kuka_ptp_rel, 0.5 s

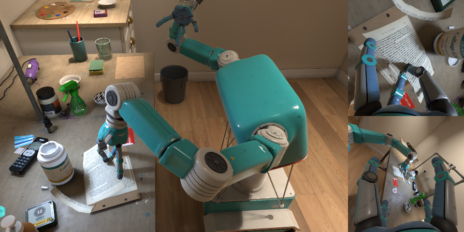R joints 91 64 9 124 107 -71 112, 381 -142 1032, 31 94 -14, 95 -31 3, 126, tips 0 -73 123, 72 0 123, 0 72 123, -72 0 123. L joints 125 68 -74 87 -90 101 76, 615 286 809, 30 17 -94, 81 47 34, 0, tips 0 7 126, 80 0 120, 0 -5 127, -79 0 120. Torso joints 74. Camera 453 794 1406, -5 -75 -66, -100 6 0

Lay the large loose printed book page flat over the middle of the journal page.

R: PTP_REL {A1 -0.26, A2 -0.06, A3 0.09, A4 0.07, A5 -0.02, A6 0.03, A7 -0.07}
L: PTP_REL {A1 -1.21, A2 3.29, A3 -0.95, A4 5.46, A5 3.30, A6 -0.84, A7 3.97}
